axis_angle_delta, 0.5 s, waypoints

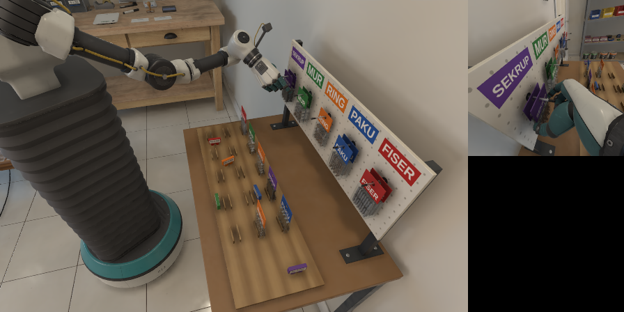R 642 -465 231, 61 -36 -71, -51 -86 0, 39, tips 16 10 124, 15 84 126, 6 45 63, -10 43 56, -22 41 51. Base. Camera -71 -941 716, 48 51 -71, 72 -69 -1

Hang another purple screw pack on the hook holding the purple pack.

position: -0.4 0.1 0.0; rotation: -0.73 -0.32 0.60 0.5; gripper: 6.2; thumb: -0.1 -1.5 0.0; index: 0.0 1.5 0.0; middle: 0.0 -0.1 0.8; ring: 0.0 -0.3 0.5; little: 0.0 -0.1 0.3
base: 0.0 0.0 0.0
